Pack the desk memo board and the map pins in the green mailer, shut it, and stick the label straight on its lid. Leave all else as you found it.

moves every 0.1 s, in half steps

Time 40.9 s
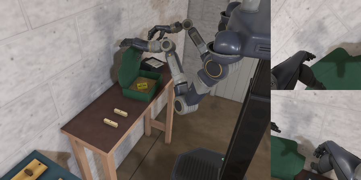C536 R524626567437576484429452552022t515528624i521565625m504565625r488566622l472568609e617661540 L489625523438573529566568469096t515512623i521396625m504393625r488393622l472395602e557658443

R498494501496502506500 L461520516
R500496500498502505500 L476516509
hold
L499500498
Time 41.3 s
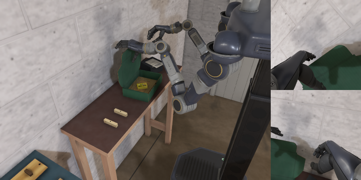C536 R523626568435574484431451553022t515528624i521565625m504565625r488566622l472568609e618662538 L484627525438573529566568469096t515512623i521396625m504393625r488393622l472395602e556657444

L501500497
hold
hold
hold
R501496497
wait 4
L501498497
hold
R500498496
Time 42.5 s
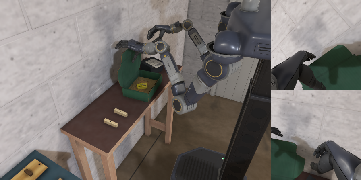C536 R523625568435574484431451553022t515528624i521565625m504565625r488566622l472568609e617661539 L484628525438573529566568469096t515512623i521396625m504393625r488393622l472395602e556657444

R497498497 L497498499 B498500500
R492498502 L492498502 B496500500
R490498502 L490498502 B493500500
R486498504 L486498504 B491500500
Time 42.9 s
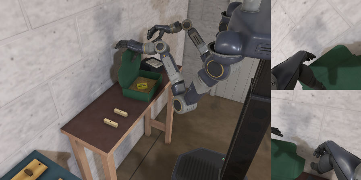C536 R523625568435574484431451553022t515528624i521565625m504565625r488566622l472568609e618661539 L484628525438573529566568469096t515512623i521396625m504393625r488393622l472395602e556657444

R483498506 L483498506 B488500500
R479498507 L479496507 B487500500
R477498508 L477498506 B486500500
R476498509 L475498507 B486500500
